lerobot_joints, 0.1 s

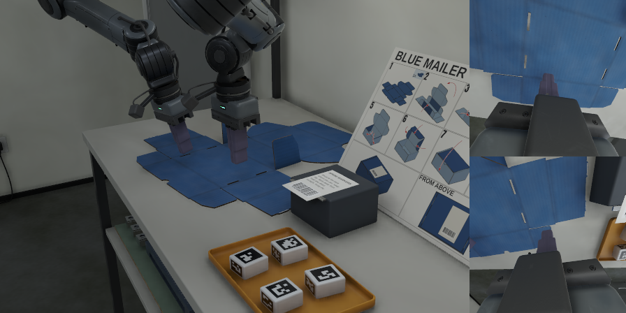R joints 27 41 -65 99 -67 -48 119, 333 -194 91, 5 1 -100, 13 -99 0, 0. L joints 16 23 -72 92 -26 -65 106, 305 24 46, 23 -6 -97, 13 -99 9, 0. Torso joints 599. Base. Camera -127 -1113 511, 41 83 -38, 89 -46 -4
{"right_j1.pos": 26.5, "right_j2.pos": 40.7, "right_j3.pos": -65.0, "right_j4.pos": 98.8, "right_j5.pos": -66.6, "right_j6.pos": -47.8, "right_j7.pos": 118.6, "right_grip.pos": 0, "left_j1.pos": 16.2, "left_j2.pos": 22.7, "left_j3.pos": -71.8, "left_j4.pos": 91.8, "left_j5.pos": -26.3, "left_j6.pos": -65.3, "left_j7.pos": 106.2, "left_grip.pos": 0, "t1.pos": 599.4, "forward.pos": 0.0, "left.pos": 0.0, "turn_left.pos": 0.0}

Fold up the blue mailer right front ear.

{"right_j1.pos": 23.1, "right_j2.pos": 43.1, "right_j3.pos": -66.6, "right_j4.pos": 96.0, "right_j5.pos": -59.6, "right_j6.pos": -45.7, "right_j7.pos": 111.9, "right_grip.pos": 0, "left_j1.pos": 15.8, "left_j2.pos": 22.6, "left_j3.pos": -75.6, "left_j4.pos": 92.0, "left_j5.pos": -22.5, "left_j6.pos": -65.1, "left_j7.pos": 106.4, "left_grip.pos": 0, "t1.pos": 599.6, "forward.pos": -0.1, "left.pos": 0.0, "turn_left.pos": 0.0}
